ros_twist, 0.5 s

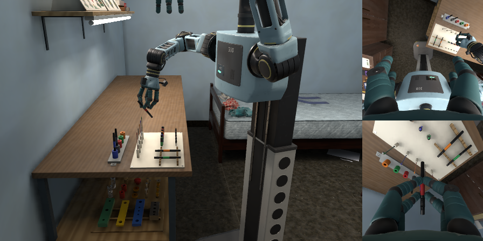R 373 -272 213, 26 10 -96, -39 92 -1, 0, tips 19 -6 130, 19 7 130, -19 11 131, -19 -11 132. L 348 17 620, 0 0 -100, 0 -100 0, 112, tips 19 66 131, 19 -66 131, -19 -66 131, -19 66 131. Base. Camera 635 983 614, -30 -89 -35, -95 32 0

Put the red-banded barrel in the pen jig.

right_twist: {linear: {x: 0.121, y: -0.052, z: -0.036}, angular: {x: 0.46, y: -0.46, z: 0.59}}
right_gripper: {position: 0.000}
right_thumb: {thumb_x: 0.000, thumb_y: -0.002, thumb_z: 0.002}
right_index: {index_x: 0.000, index_y: 0.000, index_z: 0.000}
right_middle: {middle_x: 0.000, middle_y: 0.000, middle_z: 0.000}
right_ring: {ring_x: 0.000, ring_y: 0.000, ring_z: 0.000}
left_twist: {linear: {x: 0.000, y: 0.000, z: 0.000}, angular: {x: 0.00, y: 0.00, z: 0.00}}
left_gripper: {position: 0.112}
left_thumb: {thumb_x: 0.000, thumb_y: 0.000, thumb_z: 0.000}
left_index: {index_x: 0.000, index_y: 0.000, index_z: 0.000}
left_middle: {middle_x: 0.000, middle_y: 0.000, middle_z: 0.000}
left_ring: {ring_x: 0.000, ring_y: 0.000, ring_z: 0.000}
cmd_vel: {linear: {x: 0.000, y: 0.000}, angular: {z: 0.000}}
